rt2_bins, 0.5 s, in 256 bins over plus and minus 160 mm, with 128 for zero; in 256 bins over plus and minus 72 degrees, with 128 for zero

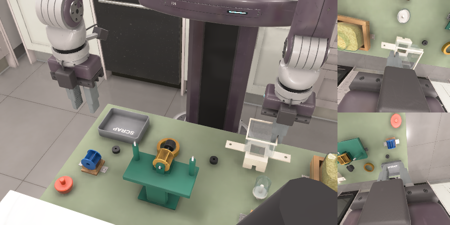R 466 -201 181, 0 0 -100, -1 -100 0, 32. L 375 221 122, -1 0 -100, 0 -100 0, 1. Base. Camera 902 146 647, -69 -24 -69, -32 95 -1

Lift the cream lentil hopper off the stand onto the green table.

0 128 128 128 128 128 128 169 128 128 114 128 128 128 254 128 128 128
